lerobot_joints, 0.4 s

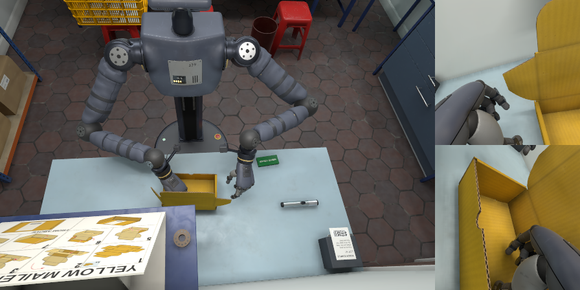R joints 37 34 -60 112 32 -65 16, 487 -62 18, 10 -8 -99, 69 72 1, 29, tips 13 17 124, 15 78 126, 6 43 74, -10 40 66, -21 39 60. L joints 48 53 -61 124 33 -69 84, 514 150 118, 10 -35 -93, -98 -18 -4, 30, tips 15 -16 124, 15 -78 126, 6 -43 74, -10 -40 66, -21 -39 59. Torso joints 690. Base. Camera 799 12 1071, -45 10 -89, 9 99 6
{"right_j1.pos": 37.5, "right_j2.pos": 34.3, "right_j3.pos": -59.9, "right_j4.pos": 111.8, "right_j5.pos": 32.2, "right_j6.pos": -65.3, "right_j7.pos": 16.1, "right_grip.pos": 30, "right_thumb_x.pos": 13.0, "right_thumb_y.pos": 16.5, "right_thumb_z.pos": 124.2, "right_index_x.pos": 15.3, "right_index_y.pos": 77.5, "right_index_z.pos": 125.7, "right_middle_x.pos": 6.4, "right_middle_y.pos": 43.3, "right_middle_z.pos": 74.4, "right_ring_x.pos": -10.2, "right_ring_y.pos": 40.2, "right_ring_z.pos": 65.7, "right_little_x.pos": -21.2, "right_little_y.pos": 38.8, "right_little_z.pos": 59.6, "left_j1.pos": 47.6, "left_j2.pos": 53.1, "left_j3.pos": -60.5, "left_j4.pos": 124.0, "left_j5.pos": 32.7, "left_j6.pos": -69.1, "left_j7.pos": 83.7, "left_grip.pos": 31, "left_thumb_x.pos": 15.0, "left_thumb_y.pos": -15.8, "left_thumb_z.pos": 124.2, "left_index_x.pos": 15.1, "left_index_y.pos": -77.8, "left_index_z.pos": 125.6, "left_middle_x.pos": 6.5, "left_middle_y.pos": -43.3, "left_middle_z.pos": 73.9, "left_ring_x.pos": -9.7, "left_ring_y.pos": -40.4, "left_ring_z.pos": 66.1, "left_little_x.pos": -21.2, "left_little_y.pos": -39.5, "left_little_z.pos": 59.1, "t1.pos": 689.9, "forward.pos": 0.0, "left.pos": 0.0, "turn_left.pos": 0.0}

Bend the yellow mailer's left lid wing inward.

{"right_j1.pos": 36.4, "right_j2.pos": 34.3, "right_j3.pos": -60.3, "right_j4.pos": 110.9, "right_j5.pos": 31.9, "right_j6.pos": -64.4, "right_j7.pos": 16.4, "right_grip.pos": 34, "right_thumb_x.pos": 24.1, "right_thumb_y.pos": 12.5, "right_thumb_z.pos": 125.2, "right_index_x.pos": 16.2, "right_index_y.pos": 77.4, "right_index_z.pos": 126.0, "right_middle_x.pos": 6.4, "right_middle_y.pos": 43.3, "right_middle_z.pos": 74.8, "right_ring_x.pos": -10.3, "right_ring_y.pos": 40.3, "right_ring_z.pos": 65.7, "right_little_x.pos": -20.8, "right_little_y.pos": 38.7, "right_little_z.pos": 59.7, "left_j1.pos": 50.3, "left_j2.pos": 62.5, "left_j3.pos": -62.4, "left_j4.pos": 119.7, "left_j5.pos": 48.7, "left_j6.pos": -47.8, "left_j7.pos": 61.3, "left_grip.pos": 31, "left_thumb_x.pos": 15.0, "left_thumb_y.pos": -16.0, "left_thumb_z.pos": 124.2, "left_index_x.pos": 14.9, "left_index_y.pos": -77.8, "left_index_z.pos": 125.2, "left_middle_x.pos": 6.5, "left_middle_y.pos": -43.4, "left_middle_z.pos": 74.0, "left_ring_x.pos": -9.7, "left_ring_y.pos": -40.4, "left_ring_z.pos": 66.2, "left_little_x.pos": -21.2, "left_little_y.pos": -39.6, "left_little_z.pos": 58.7, "t1.pos": 689.1, "forward.pos": 0.0, "left.pos": 0.0, "turn_left.pos": 0.0}
